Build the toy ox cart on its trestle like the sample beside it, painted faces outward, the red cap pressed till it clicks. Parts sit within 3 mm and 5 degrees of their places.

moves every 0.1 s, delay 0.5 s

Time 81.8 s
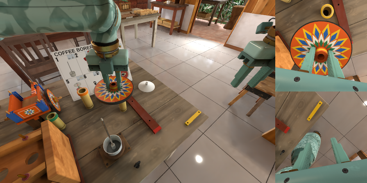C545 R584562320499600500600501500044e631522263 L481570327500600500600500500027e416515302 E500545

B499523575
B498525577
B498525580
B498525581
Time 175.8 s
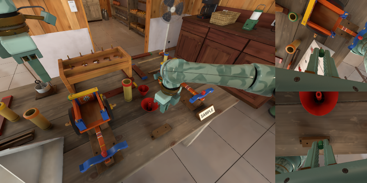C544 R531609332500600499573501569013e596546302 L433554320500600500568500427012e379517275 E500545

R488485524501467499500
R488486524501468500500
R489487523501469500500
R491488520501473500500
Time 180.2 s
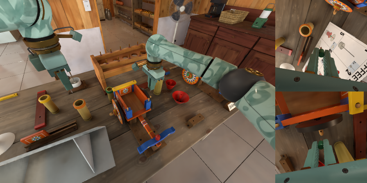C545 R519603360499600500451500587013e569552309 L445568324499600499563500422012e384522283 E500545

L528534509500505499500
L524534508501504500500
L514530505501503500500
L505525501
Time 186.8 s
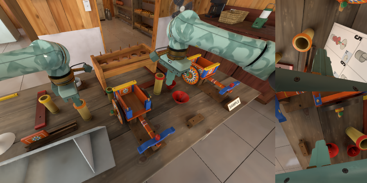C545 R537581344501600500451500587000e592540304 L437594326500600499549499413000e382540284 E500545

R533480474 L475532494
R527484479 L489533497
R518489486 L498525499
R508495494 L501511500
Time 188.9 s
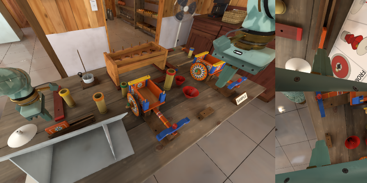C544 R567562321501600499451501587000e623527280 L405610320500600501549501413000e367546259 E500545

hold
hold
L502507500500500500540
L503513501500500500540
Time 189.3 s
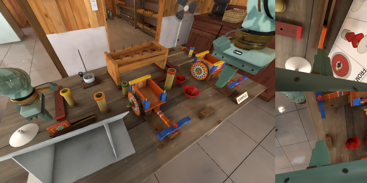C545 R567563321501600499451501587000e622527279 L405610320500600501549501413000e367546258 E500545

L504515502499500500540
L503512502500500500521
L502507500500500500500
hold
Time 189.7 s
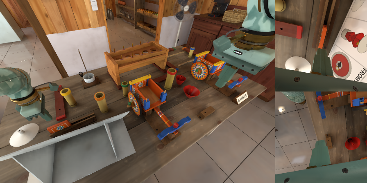C544 R567563321501600499451501587000e622527279 L405610320500600501549501413000e367546258 E500545

hold
hold
L499509499500499499476
L497518498
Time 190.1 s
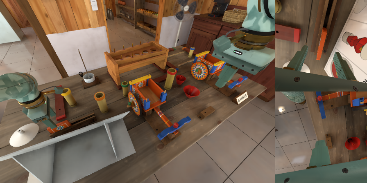C545 R567563321501600499451501587000e622527279 L406616321500600500549500413060e368548260 E500545

L498522498
L499520499
L500516499
L500512499
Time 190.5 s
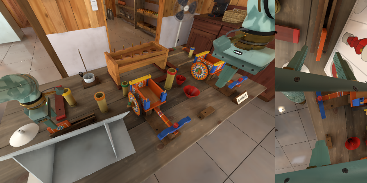C544 R567563321501600499451501587000e622527279 L407617321500600500549500413057e368548261 E500545

hold
hold
hold
L500500500500500500464
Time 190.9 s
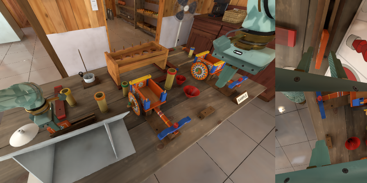C544 R567563321501600499451501587000e622527279 L406626320501600499550499413036e368551261 E500545

hold
hold
hold
hold
hold
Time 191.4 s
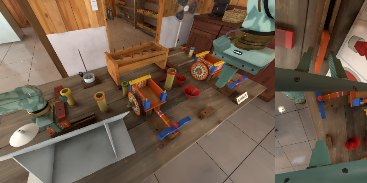C544 R567563321501600499451501587000e622527279 L406629320501600500550499413036e368552261 E500545

L500487499
L501474499
L501469499
L500468499
L500465499500500501500
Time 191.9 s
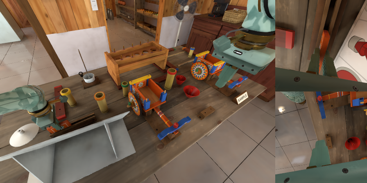C544 R567563321501600499451501587000e622527279 L406629320501600500550499413008e369552261 E500545

L500461500501500501500
L500454500
L501450500501500500500
L507449501501500501500
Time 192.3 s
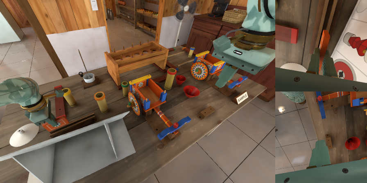C544 R567563321501600499451501587000e622527280 L406618320501600500550500413008e368549260 E500545

L516452503502500502500
L530463506503500502500e509484522
L541474508503500502500
L548486510503500502500
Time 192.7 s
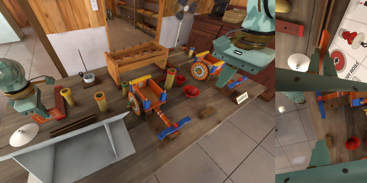C544 R567563321501600499451501587000e622527279 L406599320500600501550501413008e367545258 E500545

L551495510503501501500
L552499509504501501500
L552500509504500501500
L552499510504500501500
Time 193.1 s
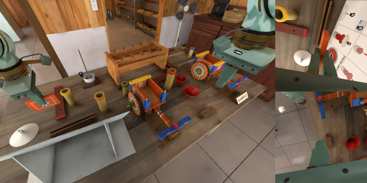C544 R567562321501600499451501587000e622527279 L418579322496600506550507413008e370536267 E500545

L552499510504500501500
L553499509504500501500
L552499509504500501500
L552500510504500502500
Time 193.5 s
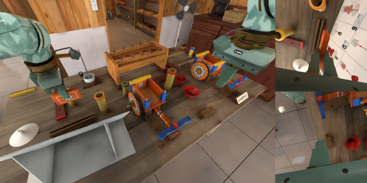C544 R567562321501600499451501587000e622527279 L438578325494599510549512414008e379533280 E500545

L552500510504500502500
L552499510504500501500e549497519
L552499509504501501500e549499515
L552499509504501501500e553500512
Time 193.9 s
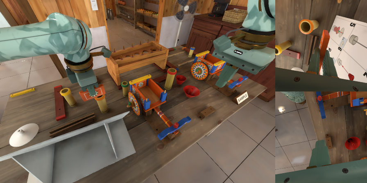C544 R567562321501600499451501587000e622527279 L461578330491598515549517414008e395529295 E500545

L552499510504500501500
L552499510504500501500
L552499510505500501500
L551501510505500501500
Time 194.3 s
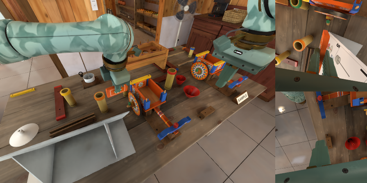C544 R567563321501600499451501587000e622527279 L484578334488597520548524416008e417526305 E500545

L546505509504501501500
L529515506503501501500
L512522503
L502516501
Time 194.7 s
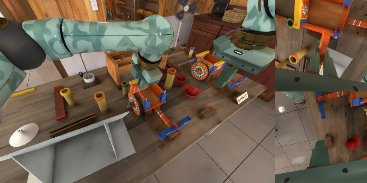C545 R567562321501600499451501587000e622527279 L507578338485596525547529417008e441525309 E500545

hold
L499501500
L500500500
L500500500
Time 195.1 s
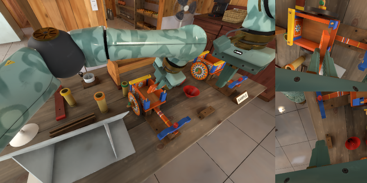C544 R567563321501600499451501587000e621527279 L523583341482594530546535418008e462528306 E500545

L501504500
L502510500499500500500
L502512500
L500512501
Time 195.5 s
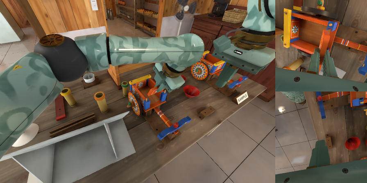C544 R567562321501600499451501587000e622527279 L524586341483594530546534418008e462531307 E500545

L500511500
L500508499
L501505498499500499500
L501502497497500498500
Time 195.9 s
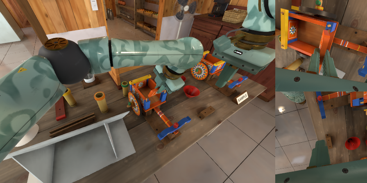C544 R567563321501600499451501587000e622527279 L524589341483594529546534418008e463533307 E500545

L499500499493500496500
L498500501488500493500
L498501503486500492500
L498502503486500492500
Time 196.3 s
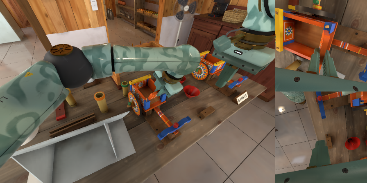C544 R567562321501600499451501587000e622527279 L525593341483594529546533418008e464536307 E500545

L497503503488500493500
L497505503491500495500
L498508502496500497500
L500513500499500499500
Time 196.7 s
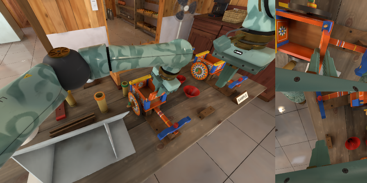C544 R567562321501600499451501587000e622527279 L524593341491598516548518414008e462538307 E500545

L500516500
L500518500
L500515500
L500512499
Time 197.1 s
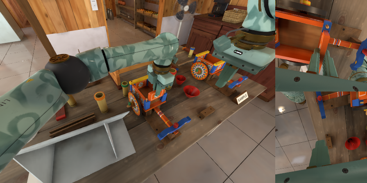C544 R567562321501600499451501587000e622527279 L523595343500600499549499413008e460542308 E500545

L499509499
L499507499
hold
hold
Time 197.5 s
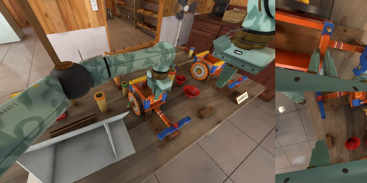C544 R567562321501600499451501587000e622527279 L523603343500600499549499413008e460546308 E500545

R500499499500509500500 L500501500500500500513
R500498499500520500500 L500499500
R501497499501526500500 L500485500
R501496499501530500500 L498470499
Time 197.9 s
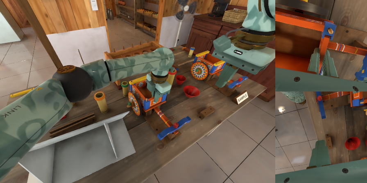C544 R567562321501600499451501587000e622527279 L523606343500600499549499413008e460549308 E500545

R501496498501531501500 L486468499500498500500
R501497499500531501500 L473474500500495500500
R501497500500531500500 L459486500500493500500
R500496500501530500500 L449496500500492500500
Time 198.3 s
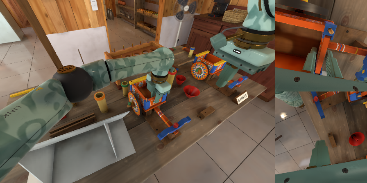C545 R567562320501600499469501595000e622526279 L523606343500600499549499413021e460549307 E500545

R500497499501526500500 L445501499499492500500
R501497498500520500500 L445501498499492501500
R500498499500511500500 L446502498499491501500
L446502499500491500500
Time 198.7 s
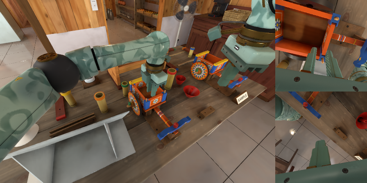C544 R568561320500600499517501599000e622522277 L515593343501600500553500415021e453542310 E500545

L445501499500492500500
R500500499 L445501499499492501500
L446501499499491501500e460504482
L446501499500491501500
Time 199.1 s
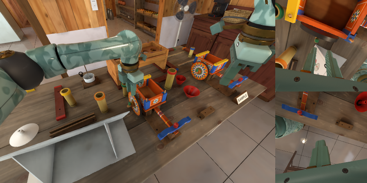C544 R568560320500600500550500587000e623519275 L492593343500600500563500423021e430540310 E500545

L446502499500492500500
L446502499500492500500
L446501499500491501500
L447501498499491501500
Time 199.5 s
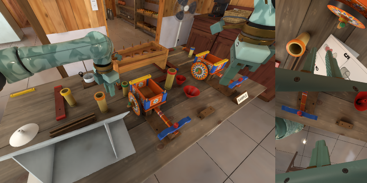C544 R568560320500600500551500586000e623519275 L465594343500600500574500433021e405541302 E500545

L448505498499492500500
L451511499500492500500
L465526499500493501500
L480540500500495501500
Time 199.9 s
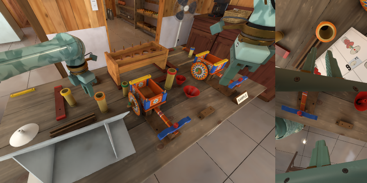C544 R568560320500600500551500586000e623519275 L441595343500600500582500443021e389542292 E500545

L492541500500497501500
L498532499501498500500
L501517499501499500500
L500505499
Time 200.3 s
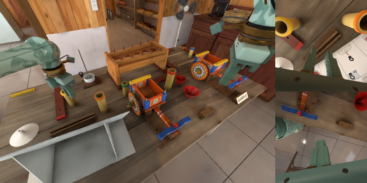C544 R568560320500600500551500586000e623519275 L422599343501600500588499452021e382544284 E500545

hold
hold
hold
B498502502
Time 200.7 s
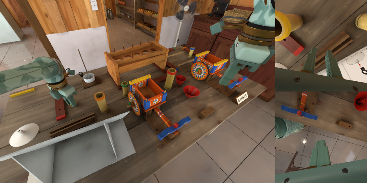C545 R568560320500600500551500586000e623519275 L419615343500600500590500456021e380551282 E500545

B495507506
B491511511
B487516515
B483520519
B480524523
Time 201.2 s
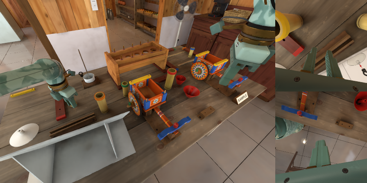C544 R568560320500600500551500586000e623519275 L419616343500600500590500456021e381552282 E500545

B477527526
B474530529
B472533532
B470535534
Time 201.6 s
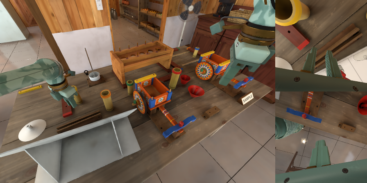C545 R568560320500600500551500586000e621519275 L418616343500600500590500456021e378552279 E500545

B468537536
B466539538
B466540539
B466540539
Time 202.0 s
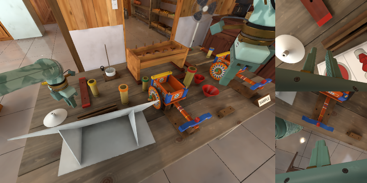C545 R568560320500600500551500586000e622519275 L419616343500600500590500456021e380552281 E500545

B465540538
B466539538
B467538537
B469536535
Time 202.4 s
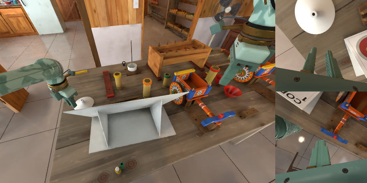C545 R568560320500600500551500586000e622519275 L419616343500600500590500456021e380552281 E500545

B471534533
B473532531
B476529528
B479525524
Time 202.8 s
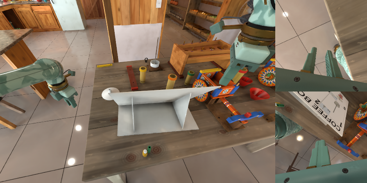C544 R568560320500600500551500586000e623519275 L419616343500600500590500456021e381552282 E500545

B482521520
B485517517
B489513513
B493509508
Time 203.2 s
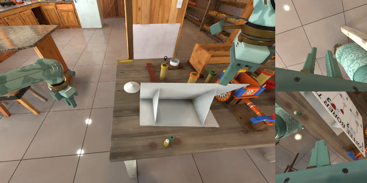C544 R568560320500600500551500586000e623519275 L419616343500600500590500456021e381552282 E500545

B497505504
B499503499
B500504492
B500509485
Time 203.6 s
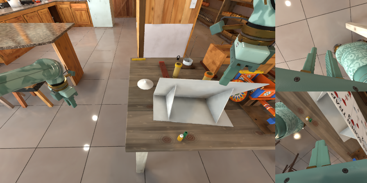C544 R568560320500600500551500586000e623519275 L419616343500600500590500456021e381552282 E500545

B500514479
B500518473
B501522467
B501526460
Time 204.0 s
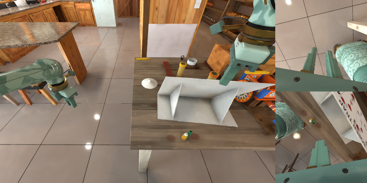C544 R568560320500600500551500586000e623519275 L419616343500600500590500456021e381552282 E500545

L500500500 B501530454
B502534449
B502537444
B502540439
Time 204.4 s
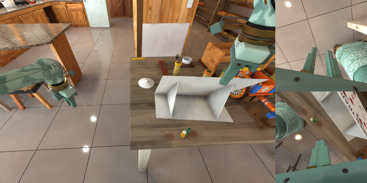C544 R568560320500600500551500586000e622519273 L419616343500600500590500456021e380552284 E500545

B503542434
B503545430
B503547427
B503550424
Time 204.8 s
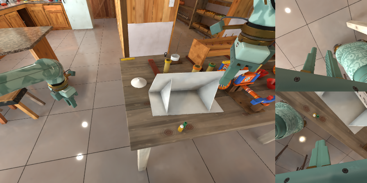C544 R568560320500600500551500586000e622519275 L419616343500600500590500456021e380552282 E500545

B504551422
B504552420
B504553419
B504554418
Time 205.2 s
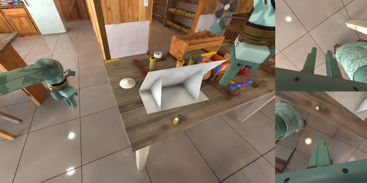C544 R568560320500600500551500586000e622519275 L419616343500600500590500456021e380552282 E500545

B504554417
B504554417
B504553418
B504552420
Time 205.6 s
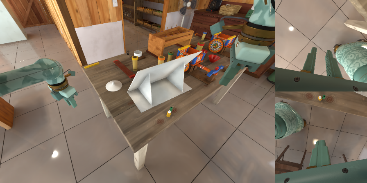C544 R568560320500600500551500586000e623519275 L419616343500600500590500456021e381552282 E500545

B504551422
B503549424
B503547428
B503545431
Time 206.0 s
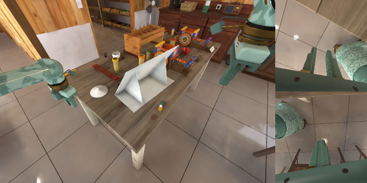C544 R568560320500600500551500586000e623519275 L419616343500600500590500456021e381552282 E500545

B503543435
B502540439
B502536444
B501533449
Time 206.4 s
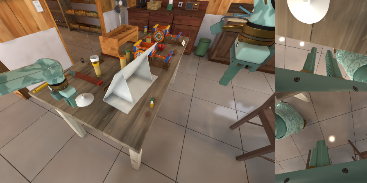C544 R568560320500600500551500586000e623519275 L419616343500600500590500456021e381552282 E500545

B501530454
B501526460
B501522467
B500518473
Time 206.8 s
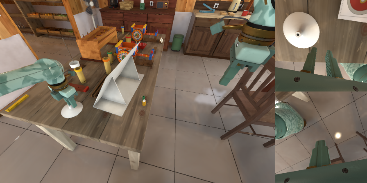C544 R568560320500600500551500586000e623519275 L419616343500600500590500456021e381552282 E500545

B500513479
B500509486
B500505493
B501503500
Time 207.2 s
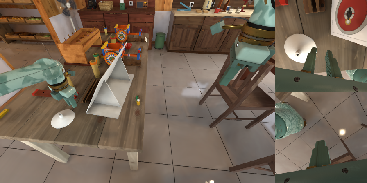C544 R568560320500600500551500586000e623519275 L419616343500600500590500456021e381552282 E500545

B504506510
B508512520
B511518529
B514524538
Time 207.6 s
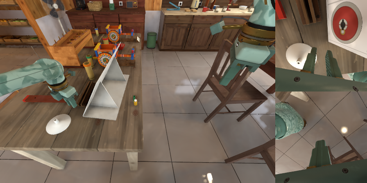C544 R568560320500600500551500586000e623519275 L419616343500600500590500456021e381552282 E500545

B516529546
B518533552
B520536556
B521537559
